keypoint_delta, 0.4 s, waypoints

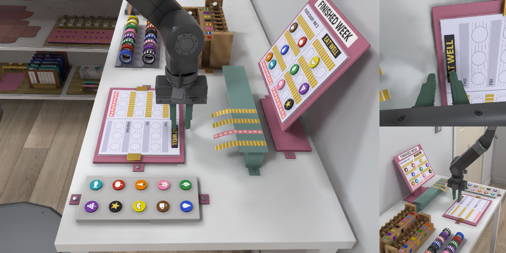R 4 533 621, 2 100 0, -100 2 -4, 22. Camera 564, 3 66 75, 100 -5 0

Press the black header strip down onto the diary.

R500513501501499499501500499
